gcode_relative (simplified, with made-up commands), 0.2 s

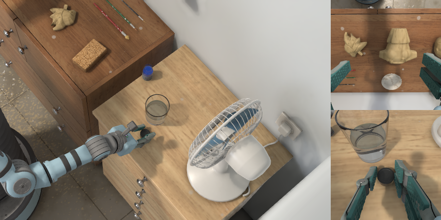R 505 -454 32, 76 -5 -64, -6 -100 0, 33. L 552 212 213, 0 0 -100, 0 100 0, 120. Camera 53 -888 1678, 31 25 -92, 75 -65 8

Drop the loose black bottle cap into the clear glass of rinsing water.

T1 G91 G1 X-0.3 Y-0.3 Z-0.2 A0.0 B0.0 C0.0 S26.8
